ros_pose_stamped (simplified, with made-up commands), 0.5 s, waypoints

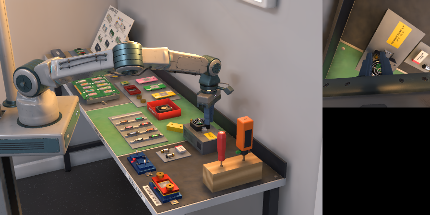R 693 82 92, 0 0 -100, -52 -86 0, 16. Base. Camera 556 -1690 943, -2 91 -41, 100 1 -3
pose: {position: {x: 0.6931, y: 0.0822, z: 0.0915}, orientation: {x: 0.963, y: -0.268, z: -0.001, w: 0.001}}
gripper: {position: 0.0161}
base: {forward: 0.0000, left: 0.0000, turn_left: 0.000}

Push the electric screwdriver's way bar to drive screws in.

pose: {position: {x: 0.6937, y: 0.0802, z: 0.1093}, orientation: {x: 0.965, y: -0.264, z: -0.005, w: -0.001}}
gripper: {position: 0.0622}
base: {forward: -0.0001, left: 0.0000, turn_left: 0.000}
